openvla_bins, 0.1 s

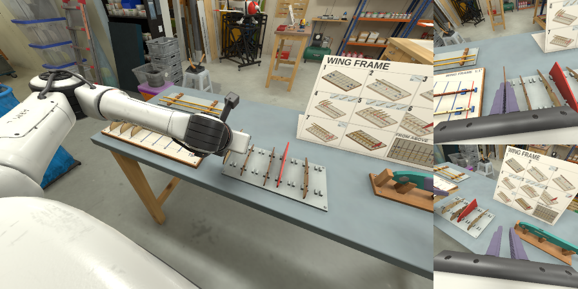R 408 73 292, 2 -2 100, 100 1 -2, 20. L 59 -14 537, 31 2 95, 91 28 -31, 3. Base. Head 28 43. Camera 404, 0 -73 -68

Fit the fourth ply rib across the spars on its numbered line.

128 128 128 128 128 128 39 114 121 134 128 128 128 1 128 128 128 128 128
